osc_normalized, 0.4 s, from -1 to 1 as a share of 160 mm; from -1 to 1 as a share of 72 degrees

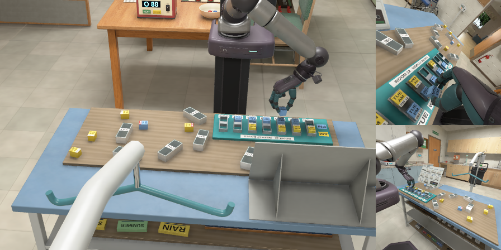R 414 207 95, 0 -1 -100, 19 -98 1, 21, tips 15 26 124, 24 62 126, 7 63 125, -10 42 56, -22 42 51. Base. Camera 1992 23 1037, -83 -10 -55, -11 99 0

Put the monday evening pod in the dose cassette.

[0.033, 0.495, -0.036, 0.003, -0.001, -0.097, 0.87, 0.000, 0.000, 0.000, 0.000, 0.000, 0.000, 0.000, 0.000, 0.000, 0.000, 0.000, 0.000, 0.000, 0.000, 0.000, 0.000, 0.000, 0.000]
